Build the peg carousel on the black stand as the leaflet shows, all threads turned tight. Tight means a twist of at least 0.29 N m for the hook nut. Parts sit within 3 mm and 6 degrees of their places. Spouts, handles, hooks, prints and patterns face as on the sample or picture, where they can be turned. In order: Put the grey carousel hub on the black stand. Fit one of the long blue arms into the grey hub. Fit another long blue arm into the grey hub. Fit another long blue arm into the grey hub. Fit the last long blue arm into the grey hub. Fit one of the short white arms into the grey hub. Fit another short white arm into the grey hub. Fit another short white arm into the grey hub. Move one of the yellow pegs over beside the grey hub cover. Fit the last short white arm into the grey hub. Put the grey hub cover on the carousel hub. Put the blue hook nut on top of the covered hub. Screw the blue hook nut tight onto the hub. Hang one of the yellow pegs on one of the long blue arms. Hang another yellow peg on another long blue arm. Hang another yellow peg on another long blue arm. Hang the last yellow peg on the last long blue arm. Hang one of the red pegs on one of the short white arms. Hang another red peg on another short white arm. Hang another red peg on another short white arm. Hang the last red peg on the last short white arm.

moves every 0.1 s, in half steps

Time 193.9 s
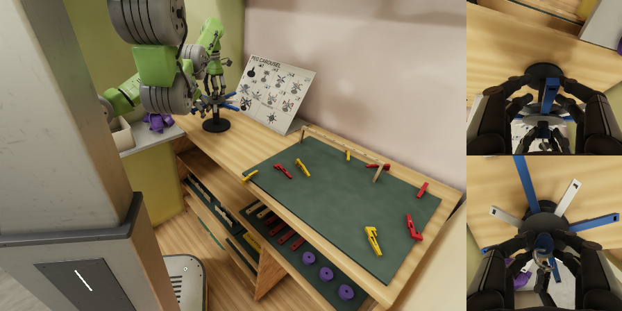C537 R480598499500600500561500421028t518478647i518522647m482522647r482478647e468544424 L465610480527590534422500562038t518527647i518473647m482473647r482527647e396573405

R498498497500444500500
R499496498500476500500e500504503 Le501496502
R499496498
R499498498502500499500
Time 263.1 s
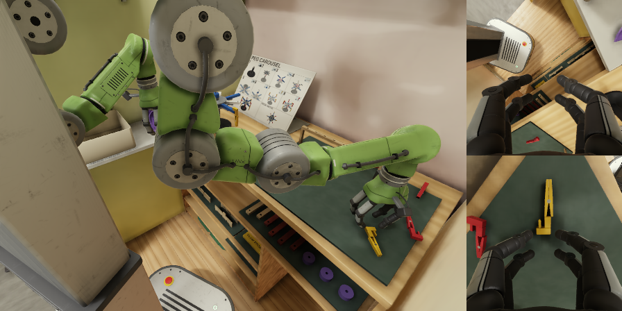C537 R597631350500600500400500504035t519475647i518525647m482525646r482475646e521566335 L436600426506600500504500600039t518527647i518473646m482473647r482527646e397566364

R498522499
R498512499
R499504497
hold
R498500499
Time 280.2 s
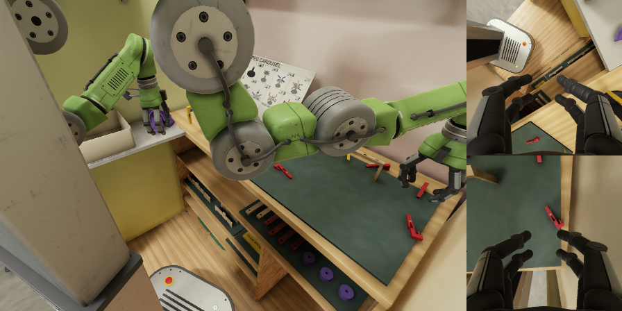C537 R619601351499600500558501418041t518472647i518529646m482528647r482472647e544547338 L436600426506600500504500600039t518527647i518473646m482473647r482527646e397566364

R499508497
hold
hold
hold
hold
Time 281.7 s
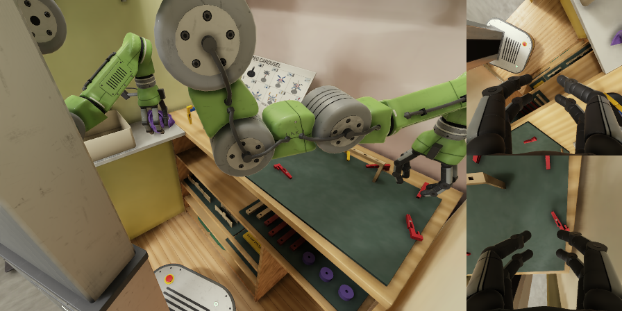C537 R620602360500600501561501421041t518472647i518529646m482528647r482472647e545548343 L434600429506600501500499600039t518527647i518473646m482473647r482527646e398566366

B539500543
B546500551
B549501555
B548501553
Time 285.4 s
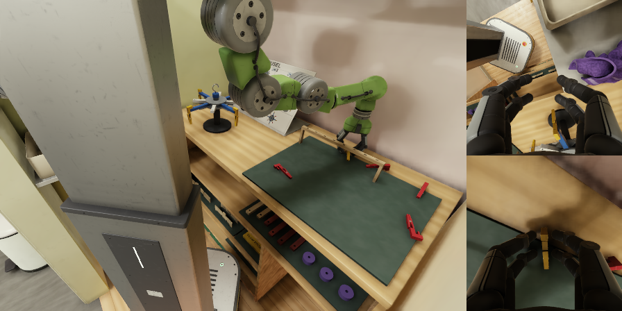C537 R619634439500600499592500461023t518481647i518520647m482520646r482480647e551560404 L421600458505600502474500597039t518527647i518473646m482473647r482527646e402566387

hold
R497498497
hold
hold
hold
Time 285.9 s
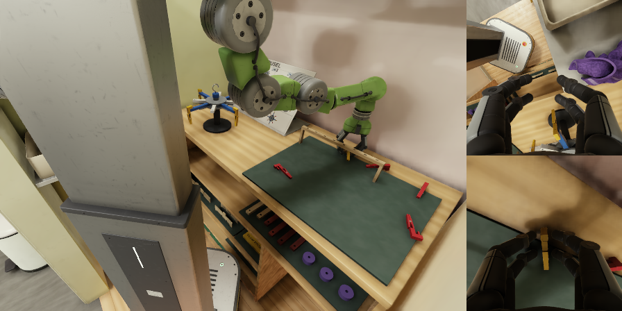C537 R619634439500600500592500461023t518481647i518520647m482520646r482480647e551560404 L421600458505600502474500597039t518527647i518473646m482473647r482527646e402566387

hold
R498500499
hold
Rr500501500
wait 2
Rt500505500i500494500m500495500r500505500
hold
Rt500505500
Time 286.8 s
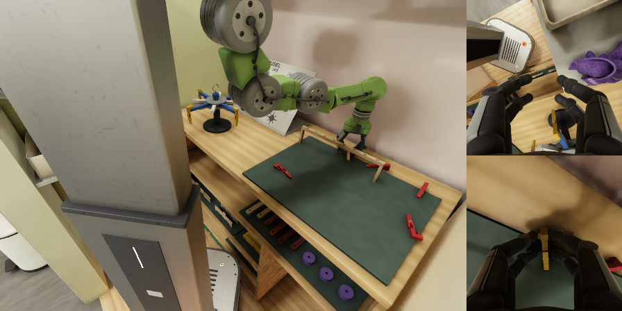C537 R619634439500600500592500461016t518484647i518516647m482517647r482481647e551560404 L421600458505600502474500597039t518527647i518473646m482473647r482527646e402566387

Rt500505500i500494500m500495500r500506500
Rt500505500i500494500m500495500r500506500
Rt500505500i500494500m500495500
Rt500500499i500499499m500495500r500507499
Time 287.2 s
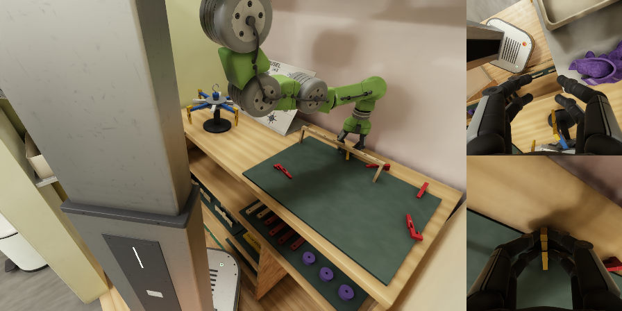C537 R619634439500600500592500461008t518488647i518512648m482512647r482482648e551560405 L421600458505600502474500597039t518527647i518473646m482473647r482527646e402566387

Rm500495500r500508499
Rm500495500r500507499
Rm500495500r500507500
Rm500500499r500508499
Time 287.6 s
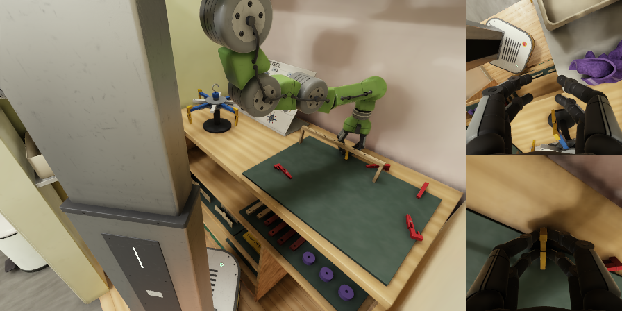C537 R619634439500600500592500461010t518486647i518512647m482509648r482486648e551560405 L421600458505600502474500597039t518527647i518473646m482473647r482527646e402566387

Rt500502500i500496499m500495498r500506498
Rt500502499
Rr500505497
hold
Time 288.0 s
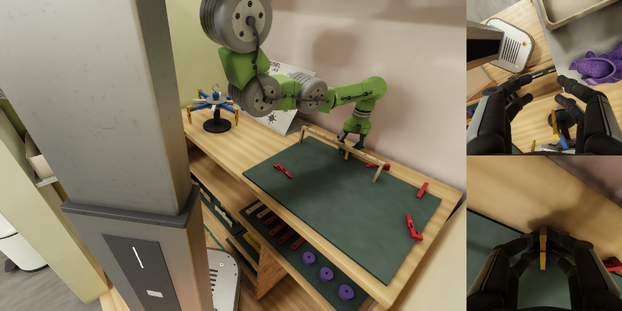C537 R619634439500600500592500461009t518487646i518511647m482508647r482486647e551560405 L421600458505600502474500597039t518527647i518473646m482473647r482527646e402566387

Rm500496498
hold
R500496497
R500490497
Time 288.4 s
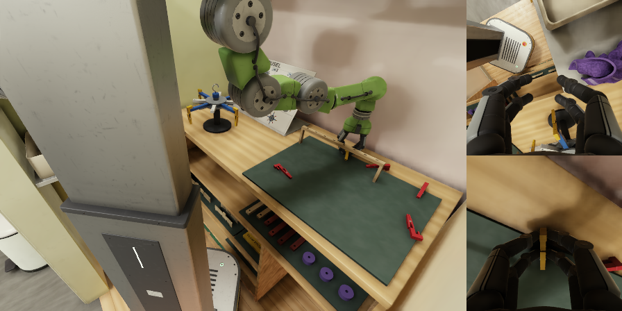C537 R619634439500600499592500461009t518487646i518511647m482508647r482486647e551560404 L421600458505600502474500597039t518527647i518473646m482473647r482527646e402566387

R500480497
R498472499
R497462500500506500500
R496454502500516500500
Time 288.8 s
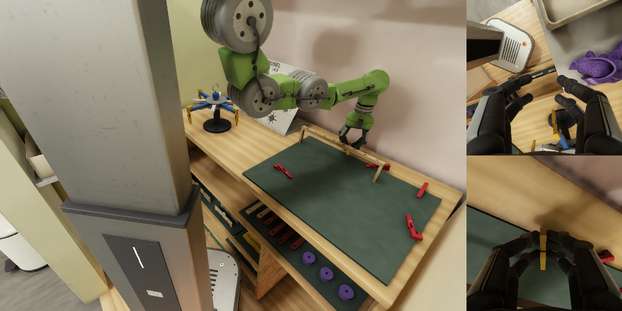C537 R619627439500600500591500458009t518487646i518511647m482508647r482486647e551558404 L421600458505600502474500597039t518527647i518473646m482473647r482527646e402566387

R495448503500536500500
R491444508500560500500
R486442511500576500500
R479446514500586500500
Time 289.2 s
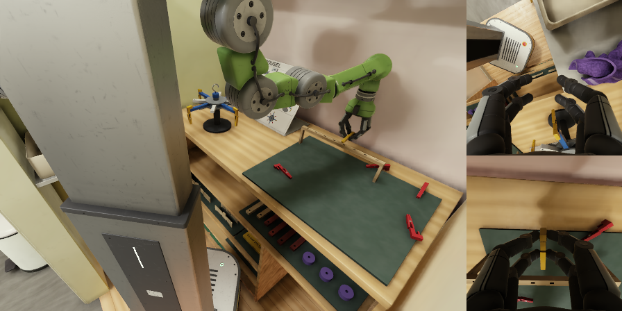C537 R617615441500600500561500421009t518487646i518511647m482508647r482487647e549556405 L421600458505600502474500597039t518527647i518473646m482473647r482527646e402566387

R470454512500590500500
R462462508500590500500
R454466506500590500500
R447468505499590502500
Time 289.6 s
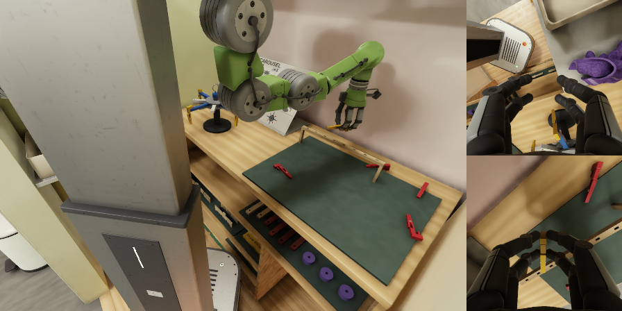C537 R608607443501600500497500400008t518487646i518511647m482508647r482487647e544558404 L421600458505600502474500597039t518527647i518473646m482473647r482527646e402566387

R442472502499590502500
R436478499502592501500
R434484498502590501500
R434486495499590502500
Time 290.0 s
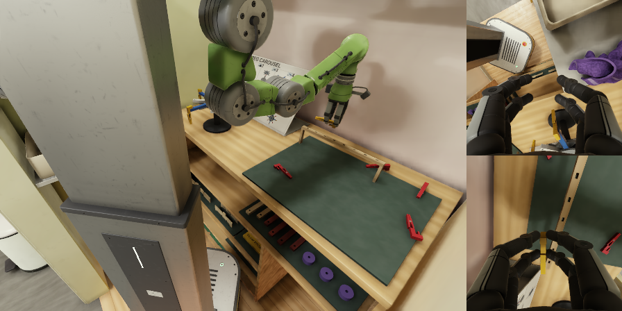C537 R595603443501600500434501425008t518487646i518511647m482508647r482487647e535562402 L421600458505600502474500597039t518527647i518473646m482473647r482527646e402566387

R431490496499590502500
R433494494500590503500
R434500492500590503500
R437508492499590502500
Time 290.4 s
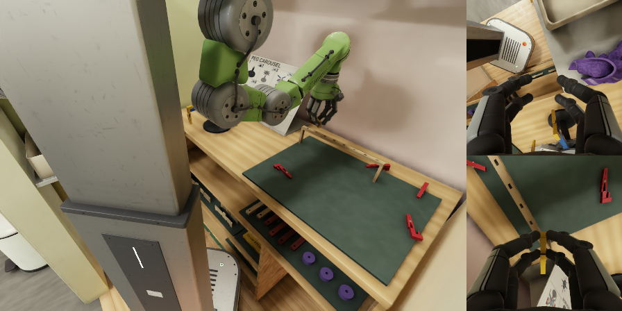C537 R581602442501600500401501484008t518487646i518511647m482508647r482487647e525566398 L421600458505600501474500597039t518527647i518473646m482473647r482527646e402566387

R441514490499592502500
R448520488500592503500
R456528487500588503500
R465534487500586503500
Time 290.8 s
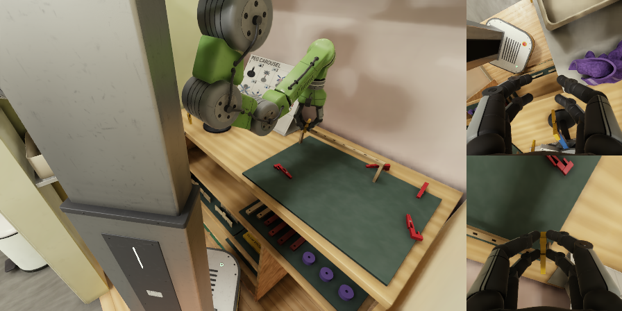C537 R570607440500600501413500550008t518487646i518511647m482508647r482487647e517572393 L421600458505600502474500597039t518527647i518473646m482473647r482527646e402566387

R471538484499574502500
R477540484500554500500
R483538486500532500500
R489534488499514502500
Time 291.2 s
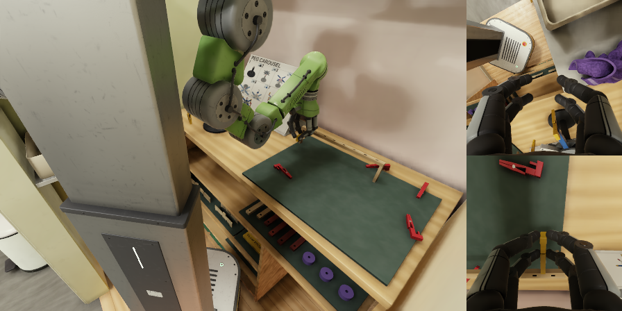C537 R566615437500600500436500577008t518487646i518511647m482508647r482487647e513580389 L421600458505600502474500597039t518527647i518473646m482473647r482527646e402566387

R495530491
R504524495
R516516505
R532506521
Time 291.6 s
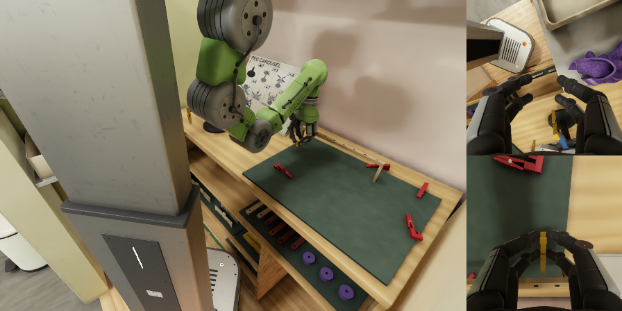C537 R568620438499600500437500577008t518487646i518511647m482508647r482487647e513583390 L421600457505600502474500597039t518527647i518473646m482473647r482527646e402566387

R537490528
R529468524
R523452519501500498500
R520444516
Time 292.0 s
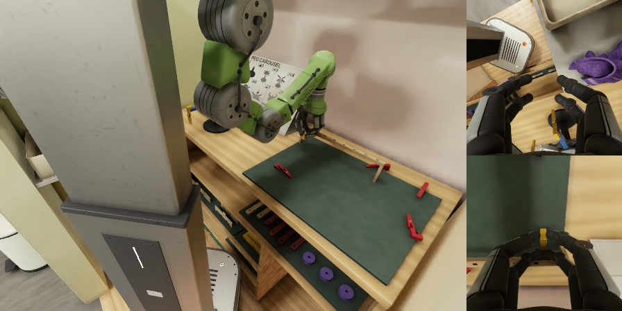C537 R575613443500600500437500577006t518488646i518510646m482506646r482489646e520579395 L421600458505600502474500597039t518527647i518473646m482473647r482527646e402566387

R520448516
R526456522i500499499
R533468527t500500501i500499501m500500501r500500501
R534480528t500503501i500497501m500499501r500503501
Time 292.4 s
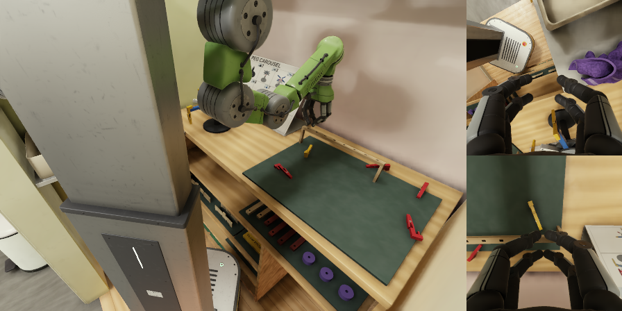C537 R581605449500600500437500577004t518488646i518508646m482506646r482490646e526571401 L421600458505600502474500597039t518527647i518473646m482473647r482527646e402566387

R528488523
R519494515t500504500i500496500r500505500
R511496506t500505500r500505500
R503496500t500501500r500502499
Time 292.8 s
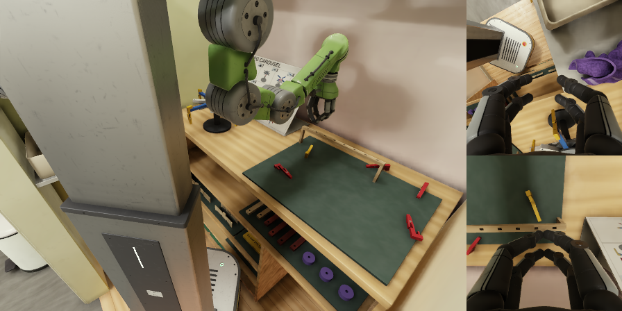C537 R585604452500600500437500577000t518492647i518506647m482506647r482493648e531569405 L421600458505600502474500597039t518527647i518473646m482473647r482527646e402566387

Rt500503499i500495498m500495498r500505498
Ri500494498m500494498r500506498
hold
R498498496t500501499i500497498m500497498r500503498
R496498492500498500500t500496499i500504499m500504499r500497498
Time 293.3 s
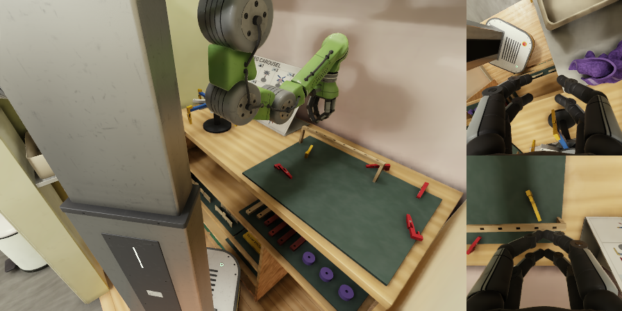C537 R585604452500600500437500577000t518492647i518505647m482506647r482493647e531569405 L421600458505600501474500597039t518527647i518473646m482473647r482527646e402566387

R493500486500488500500t500491500i500511500m500510500r500491499
R492500481500470500500t500491500i500513500m500512500r500489500
R489500476500448500500
R487502471500428500500
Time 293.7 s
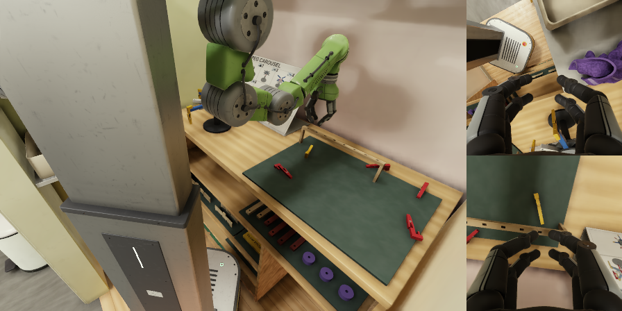C537 R584604448500600500421500561017t518483647i518516646m482516647r482484647e529568402 L421600458505600502474500597039t518527647i518473646m482473647r482527646e402566387

R485504467500416500500
R485506465500410500500
R482510462500406500500
R481514464500406500500
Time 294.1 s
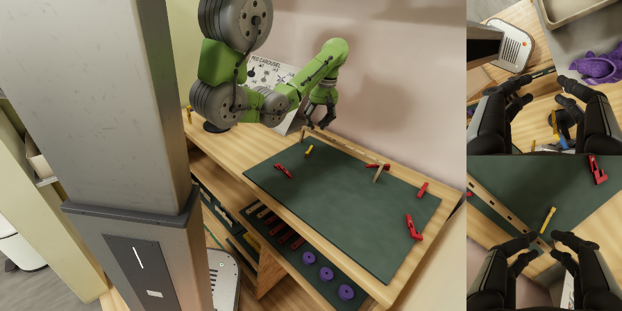C537 R581606441500600500400500498020t518482647i518518646m482518647r482482647e523567396 L421600458505600501474500597039t518527647i518473646m482473647r482527646e402566387

R479520465500406500500
R478526467500406500500
R478528469500408500500
R482526472501408498500e469492475 Le500502500
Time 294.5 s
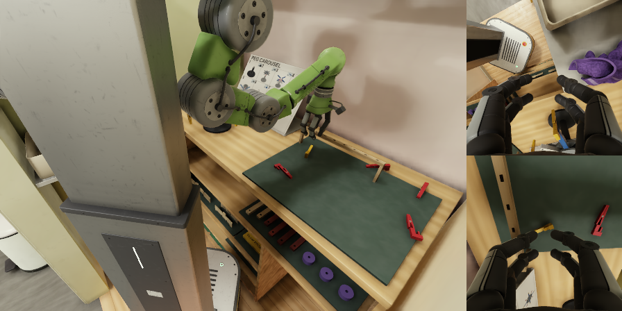C537 R576611434500600500425500433020t518482647i518518646m482518647r482482647e516567390 L421600458505600502474500597039t518527647i518473646m482473647r482527646e402566387

R485526477501406498500e474502478
R487528481498406499500
R489530486498408499500
R493526489500408500500
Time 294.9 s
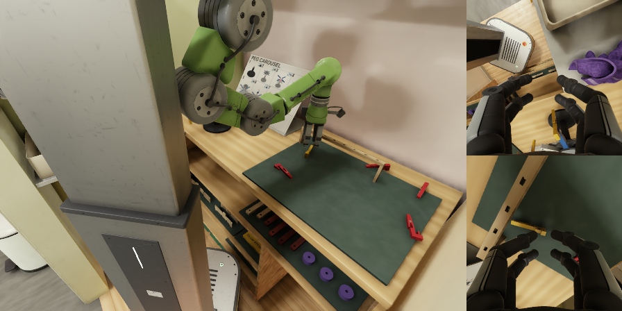C537 R574618430500600500487500401020t518482647i518518646m482518647r482482647e511567386 L421600458505600502474500597039t518527647i518473646m482473647r482527646e402566387

R493524489500406500500
R495520491500406500500e492510494
R495516491500408500500e495510496
R495512493502412501500
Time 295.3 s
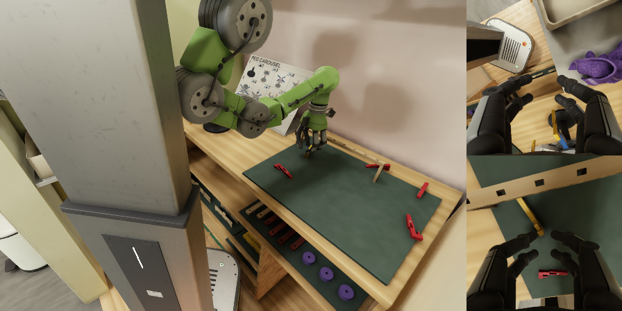C537 R573623428500600500555500416020t518482647i518518646m482518647r482482647e509568385 L421600457505600502474500597039t518527647i518473646m482473647r482527646e402566387

R495510496502428501500
R495512496500446500500
R497508497500468500500
R498506496500488500500
